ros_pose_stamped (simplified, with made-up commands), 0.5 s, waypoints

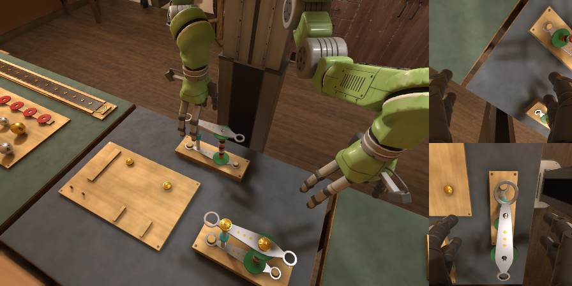R 344 1 1051, -1 2 -100, -100 -3 1, 117, tips 18 -66 147, 18 67 147, -18 66 147, -18 -68 147. L 421 395 1081, 0 0 -100, 59 -81 0, 126, tips 18 74 147, 18 -74 147, -18 -74 147, -18 74 147. Base. Camera 768 258 1540, -57 -28 -77, -45 89 1
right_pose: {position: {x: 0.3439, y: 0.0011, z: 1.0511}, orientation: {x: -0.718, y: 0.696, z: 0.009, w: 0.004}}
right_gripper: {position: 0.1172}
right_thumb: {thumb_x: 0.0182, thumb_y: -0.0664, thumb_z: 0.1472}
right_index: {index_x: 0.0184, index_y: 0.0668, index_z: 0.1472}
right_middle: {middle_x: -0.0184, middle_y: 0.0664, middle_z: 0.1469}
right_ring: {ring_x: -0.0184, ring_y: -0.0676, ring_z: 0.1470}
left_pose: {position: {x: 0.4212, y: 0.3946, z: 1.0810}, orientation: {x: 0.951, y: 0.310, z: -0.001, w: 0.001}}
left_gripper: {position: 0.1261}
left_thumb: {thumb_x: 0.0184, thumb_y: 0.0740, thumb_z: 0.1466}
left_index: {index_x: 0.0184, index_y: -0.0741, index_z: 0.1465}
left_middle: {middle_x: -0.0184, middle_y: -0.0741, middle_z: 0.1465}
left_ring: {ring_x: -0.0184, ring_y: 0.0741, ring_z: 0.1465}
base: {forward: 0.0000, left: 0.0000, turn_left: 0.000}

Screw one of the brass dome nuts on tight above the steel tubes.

right_pose: {position: {x: 0.4174, y: -0.0093, z: 1.0605}, orientation: {x: -0.824, y: 0.566, z: 0.005, w: 0.003}}
right_gripper: {position: 0.0866}
right_thumb: {thumb_x: 0.0182, thumb_y: -0.0537, thumb_z: 0.1473}
right_index: {index_x: 0.0184, index_y: 0.0463, index_z: 0.1471}
right_middle: {middle_x: -0.0184, middle_y: 0.0452, middle_z: 0.1468}
right_ring: {ring_x: -0.0184, ring_y: -0.0461, ring_z: 0.1469}
left_pose: {position: {x: 0.4217, y: 0.3948, z: 1.0808}, orientation: {x: 0.951, y: 0.310, z: -0.001, w: 0.000}}
